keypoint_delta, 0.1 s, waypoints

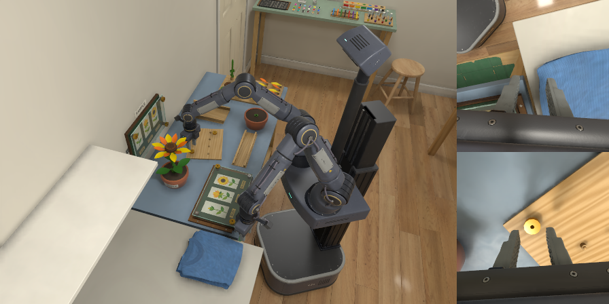R -167 1275 1270, 0 100 0, 55 0 84, 35. L 99 1228 716, 0 100 0, -58 0 -82, 35. Base. Camera 1335, 2 72 69, 100 -2 0

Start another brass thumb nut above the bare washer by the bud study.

R501500500499500499499500499 L502500496508500496491499506 B500500500
